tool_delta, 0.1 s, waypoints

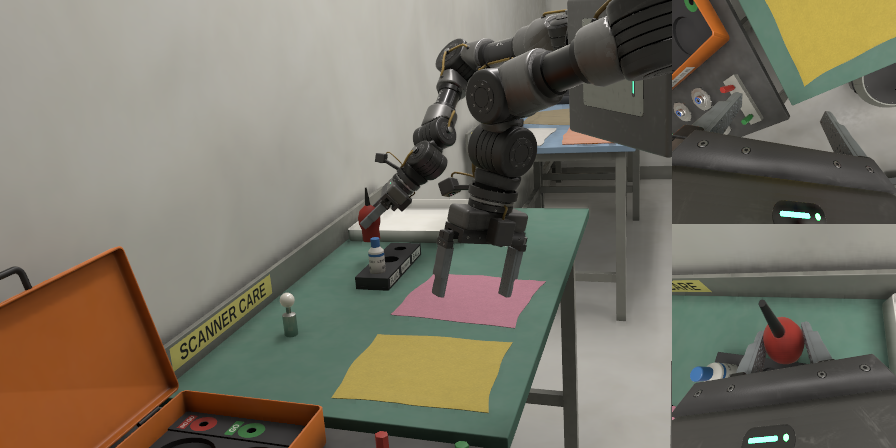R 25 505 1849, -75 65 8, 10 -1 100, 48. L 161 414 1077, -26 97 -5, 87 25 42, 110. Base. Camera 625, -3 27 96, 99 10 0

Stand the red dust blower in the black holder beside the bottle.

R478466480512501490493 L500501500 B499500500
